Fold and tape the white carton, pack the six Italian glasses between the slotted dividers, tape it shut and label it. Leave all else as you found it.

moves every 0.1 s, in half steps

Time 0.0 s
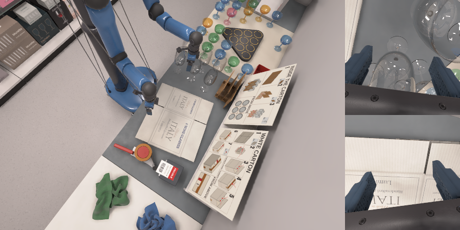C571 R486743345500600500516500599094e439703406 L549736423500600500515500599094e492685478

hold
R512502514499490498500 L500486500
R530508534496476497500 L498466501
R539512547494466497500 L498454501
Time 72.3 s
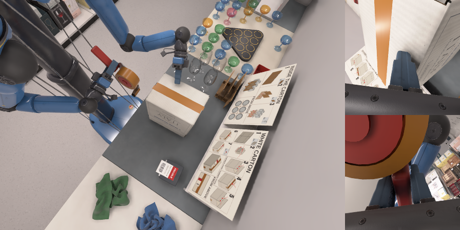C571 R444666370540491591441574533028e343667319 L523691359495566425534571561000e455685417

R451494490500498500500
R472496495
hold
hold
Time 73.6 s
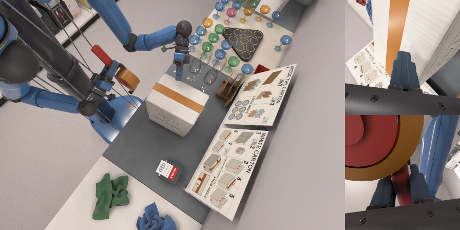C571 R451654363544478587427548549027e347670330 L523682359495567426534571562000e459683416

R544460471529500523500
R546462468527500524500
R550462466527500524500
R551462465527500524500
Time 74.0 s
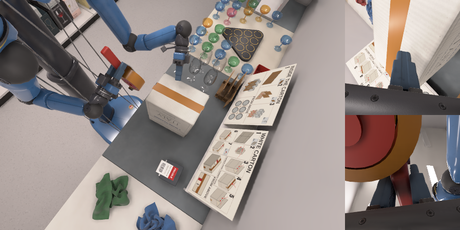C571 R461646356549469582420522556026e356676331 L523682359495567426534571562000e459683416

R554466461527500524500
R556468456525502525500
R556470453525502525500
R559472449525504525500
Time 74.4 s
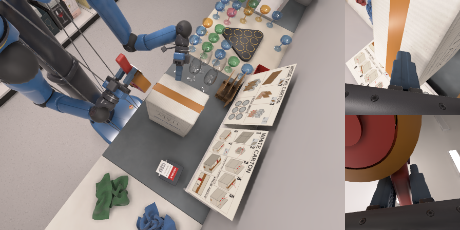C571 R473639347556464575419494558026e369682330 L523682359495567426534571562000e459683416

R562474443526506527500
R566478438526506527500
R566482434525508525500
R568484428523510526500
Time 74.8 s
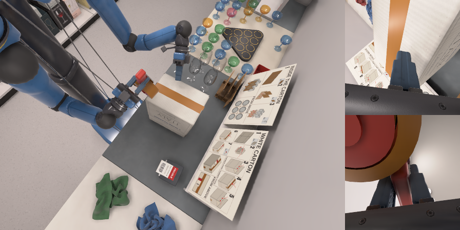C571 R488634333566463565425466557026e382686327 L523682359495567426534571562000e458683416

R567488422523514526500
R565494419525516525500
R562496413525518525500
R562500409522520524500
